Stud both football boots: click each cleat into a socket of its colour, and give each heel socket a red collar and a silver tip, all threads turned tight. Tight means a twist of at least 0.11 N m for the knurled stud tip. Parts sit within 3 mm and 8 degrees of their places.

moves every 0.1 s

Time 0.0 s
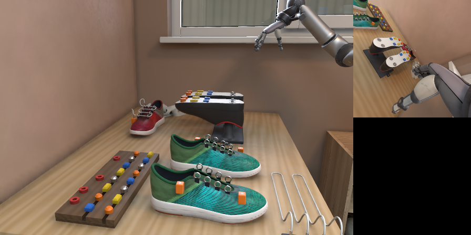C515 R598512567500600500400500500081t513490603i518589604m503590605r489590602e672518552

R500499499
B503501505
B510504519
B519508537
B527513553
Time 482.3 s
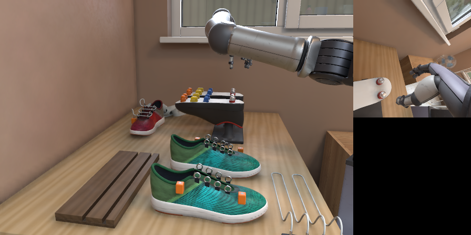C515 R562528545500600500592500540060t512503605i520576606m505575605r491534556e534500461

done
